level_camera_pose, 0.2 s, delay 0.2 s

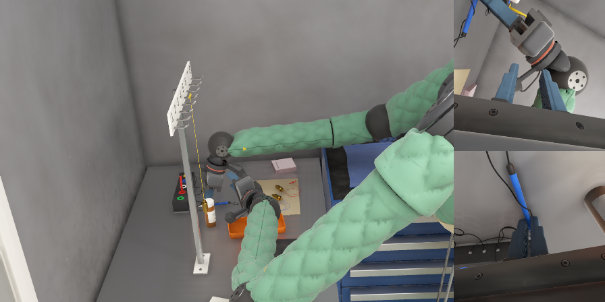R -169 1030 1721, -33 94 -3, 9 0 -100, 6. L -76 924 1658, -43 -1 90, -18 -98 -10, 32. Base. Camera 1055, -4 44 90, 99 10 0
R458758680467594497509500400006 L481731665457499590482402490032 B500500500

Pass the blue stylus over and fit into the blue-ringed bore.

R460741681486599491511493401000 L481731667457499590478403488032
